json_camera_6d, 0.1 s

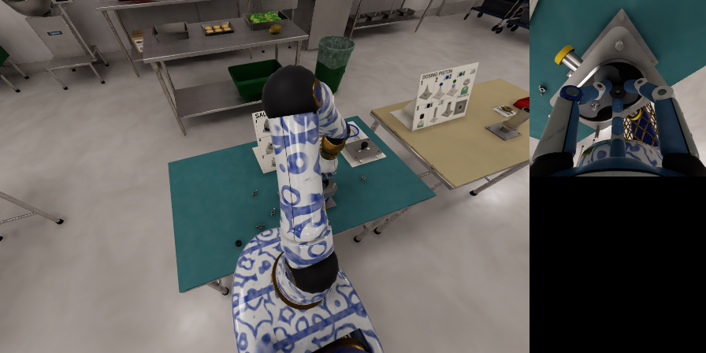R 222 9 797, 0 58 82, 60 65 -47, 21, tips 0 -18 146, 16 10 146, -17 9 146. Base. Head -20 54. Camera 808, 0 -58 -81
{"arm": {"position": [0.222, 0.009, 0.797], "rotation": [0.801, -0.490, 0.344, 0.599, 0.651, -0.466], "gripper": 0.021, "thumb": [0.000, -0.018, 0.146], "index": [0.016, 0.010, 0.146], "middle": [-0.017, 0.009, 0.146]}, "base": [0.000, 0.000, 0.000], "head": [-0.351, 0.951]}

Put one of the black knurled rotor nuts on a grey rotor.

{"arm": {"position": [0.222, 0.009, 0.798], "rotation": [0.982, -0.156, 0.106, 0.188, 0.799, -0.571], "gripper": 0.007, "thumb": [0.000, -0.013, 0.144], "index": [0.011, 0.008, 0.144], "middle": [-0.011, 0.005, 0.144]}, "base": [0.000, 0.000, 0.000], "head": [-0.350, 0.951]}
